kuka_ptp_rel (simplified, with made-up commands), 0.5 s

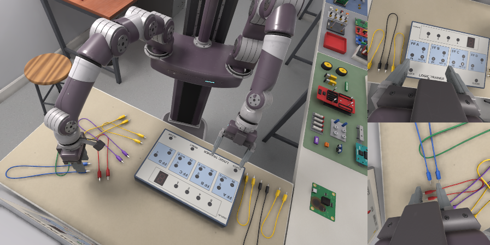R joints 15 58 7 59 6 49 57, 613 -323 72, 14 4 -99, -96 -25 -15, 38. L joints 3 -1 46 97 49 12 -64, 503 175 160, 50 -13 -85, -26 -97 0, 94. Torso joints 724. Base. Camera 841 -3 806, -56 0 -83, -18 97 12

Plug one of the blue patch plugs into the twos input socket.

R: PTP_REL {A1 -0.01, A2 -0.14, A3 0.80, A4 -0.62, A5 0.00, A6 -0.03, A7 0.01}
L: PTP_REL {A1 0.07, A2 -0.16, A3 0.79, A4 -0.49, A5 0.45, A6 -0.05, A7 -0.51}
SET_torso({t1 -5.1})
